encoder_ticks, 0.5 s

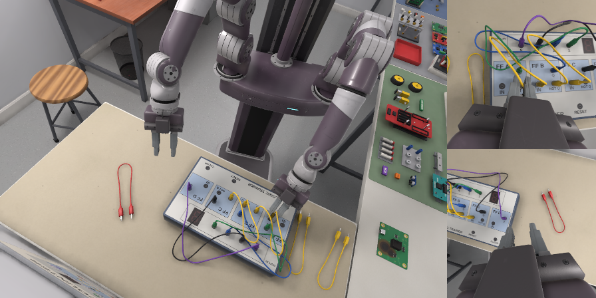R joints 21 16 9 110 29 28 -57, 486 -301 204, 41 8 -91, 20 -98 0, 35. L joints -13 12 59 73 75 8 -86, 551 47 88, 52 -26 -82, -45 -90 0, 11. Torso joints 719. Base. Camera 844 -139 806, -56 -1 -83, -20 97 12
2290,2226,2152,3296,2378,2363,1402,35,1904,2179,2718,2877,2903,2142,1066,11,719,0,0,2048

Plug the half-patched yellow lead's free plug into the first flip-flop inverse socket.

2289,2228,2151,3294,2376,2363,1404,35,1904,2184,2758,2833,2916,2141,1054,0,719,0,0,2048
